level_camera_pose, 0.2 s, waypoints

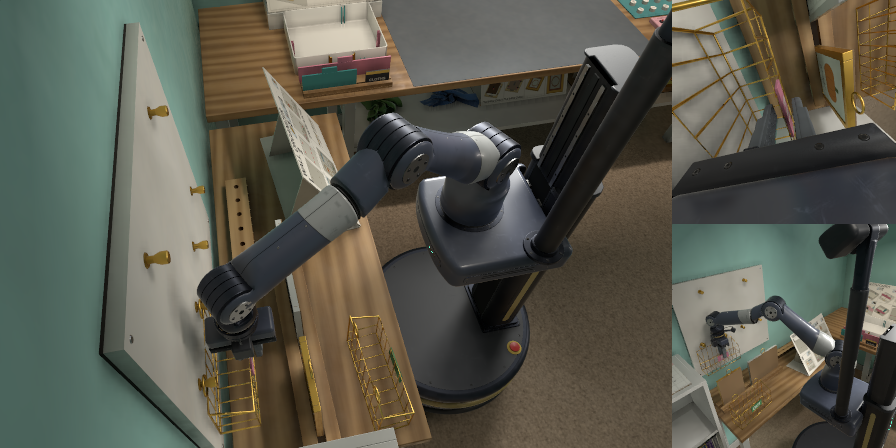R -161 882 341, 0 100 0, 98 0 20, 24. Base. Camera 1136, 0 81 58, 100 0 0
R460720335500600500598500520024 B500500500

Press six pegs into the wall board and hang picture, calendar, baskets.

R461712336
